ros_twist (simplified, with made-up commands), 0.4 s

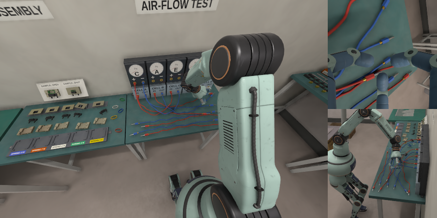R 510 -175 117, 13 -64 -75, -74 -57 36, 27, tips 0 -21 133, 18 11 133, -19 11 133. Base. Head -10 54. Camera 46 198 693, 58 -10 -81, -17 -98 0

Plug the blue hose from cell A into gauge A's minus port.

twist: {linear: {x: 0.033, y: -0.176, z: -0.090}, angular: {x: 0.12, y: -0.11, z: -0.50}}
gripper: {position: 0.027}
thumb: {thumb_x: 0.000, thumb_y: 0.000, thumb_z: 0.000}
index: {index_x: 0.000, index_y: 0.000, index_z: 0.000}
middle: {middle_x: 0.000, middle_y: 0.000, middle_z: 0.000}
cmd_vel: {linear: {x: 0.000, y: 0.000}, angular: {z: 0.000}}
head: {pan: 0.00, tilt: 0.00}
